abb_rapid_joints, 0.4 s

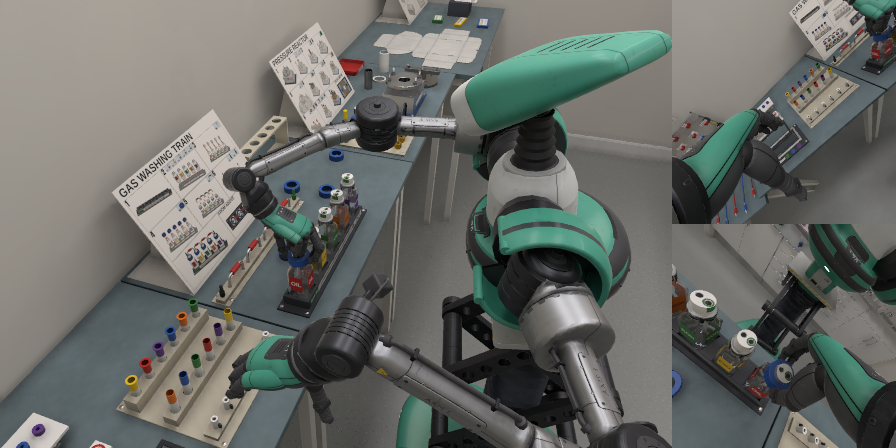R joints 99 7 -99 53 125 -109 -131, 483 -23 134, -1 1 -100, -100 0 1, 41, tips 16 19 124, 24 76 125, 6 75 125, -10 43 56, -22 42 51. L joints 109 107 -75 116 105 -79 -8, 378 433 298, -1 0 -100, -94 34 1, 96, tips 15 12 123, 21 -106 124, 4 -106 125, -13 -107 122, -28 -104 102. Torso joints 237. Base. Camera 231 828 908, 15 -77 -62, -98 -18 -2
T_ROB_R: MoveAbsJ [99.2,6.5,-98.8,53.1,124.5,-109.3,-130.6], vmax, fine, tool0;
T_ROB_R: g_MoveTo 41.5;
T_ROB_R: Set_thumb [15.5,18.9,124.2];
T_ROB_R: Set_index [24.1,75.7,125.1];
T_ROB_R: Set_middle [6.1,75.1,125.0];
T_ROB_R: Set_ring [-10.0,42.9,56.0];
T_ROB_R: Set_little [-21.9,41.7,51.2];
T_ROB_L: MoveAbsJ [109.4,106.8,-75.1,116.0,104.7,-78.9,-8.2], vmax, fine, tool0;
T_ROB_L: g_MoveTo 96.0;
T_ROB_L: Set_thumb [15.1,12.0,123.1];
T_ROB_L: Set_index [21.1,-105.7,124.2];
T_ROB_L: Set_middle [4.0,-106.3,125.3];
T_ROB_L: Set_ring [-12.5,-106.8,121.6];
T_ROB_L: Set_little [-28.1,-104.4,102.2];
Set_torso [237.5];
Set_base [0.0,0.0,0.0];

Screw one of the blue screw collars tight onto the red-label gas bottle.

T_ROB_R: MoveAbsJ [98.8,6.3,-98.7,52.8,124.2,-109.3,-130.7], vmax, fine, tool0;
T_ROB_R: g_MoveTo 26.5;
T_ROB_R: Set_thumb [16.8,39.0,120.2];
T_ROB_R: Set_index [22.8,65.6,123.2];
T_ROB_R: Set_middle [6.1,66.0,122.8];
T_ROB_R: Set_ring [-10.3,42.3,56.1];
T_ROB_R: Set_little [-21.4,41.3,51.2];
Set_base [0.0,0.1,0.0];
